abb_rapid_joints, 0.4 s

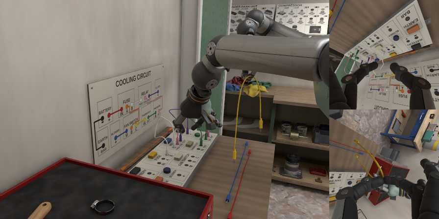R joints 115 43 -89 127 -39 30 83, 365 58 386, -16 72 -67, -39 58 72, 0, tips 0 -9 129, 23 77 145, 0 5 132, -23 77 145. L joints 114 68 -110 114 -55 16 3, 548 237 236, 28 -47 -83, 78 62 -9, 23, tips 0 21 145, 23 -102 130, 0 -20 147, -23 -102 129. Torso joints 724. Base. Camera 381 1023 544, 29 -91 -29, -95 -30 1
T_ROB_R: MoveAbsJ [115.3,42.7,-89.3,127.2,-39.0,30.0,83.5], vmax, fine, tool0;
T_ROB_R: g_MoveTo 0.0;
T_ROB_R: Set_thumb [0.0,-9.0,129.1];
T_ROB_R: Set_index [23.0,77.4,144.8];
T_ROB_R: Set_middle [0.0,5.3,131.7];
T_ROB_R: Set_ring [-23.0,77.4,144.8];
T_ROB_L: MoveAbsJ [114.5,67.5,-109.8,114.0,-55.3,15.7,2.8], vmax, fine, tool0;
T_ROB_L: g_MoveTo 23.4;
T_ROB_L: Set_thumb [0.0,21.2,144.9];
T_ROB_L: Set_index [23.0,-102.2,129.6];
T_ROB_L: Set_middle [0.0,-19.9,146.9];
T_ROB_L: Set_ring [-23.0,-102.2,129.1];
Set_torso [723.6];
Set_base [0.0,0.0,0.0];

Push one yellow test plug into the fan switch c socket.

T_ROB_R: MoveAbsJ [110.8,46.6,-88.1,119.5,-35.6,29.1,88.2], vmax, fine, tool0;
T_ROB_R: Set_thumb [0.0,-1.2,124.4];
T_ROB_R: Set_index [23.0,77.8,144.7];
T_ROB_R: Set_middle [0.0,-8.4,122.4];
T_ROB_R: Set_ring [-23.0,77.8,144.7];
T_ROB_L: MoveAbsJ [114.1,67.5,-109.7,114.4,-55.0,15.3,3.2], vmax, fine, tool0;
T_ROB_L: g_MoveTo 23.1;
T_ROB_L: Set_thumb [0.0,21.5,144.4];
T_ROB_L: Set_index [23.0,-101.9,129.7];
T_ROB_L: Set_middle [0.0,-20.1,147.0];
T_ROB_L: Set_ring [-23.0,-102.3,129.1];
Set_torso [724.6];
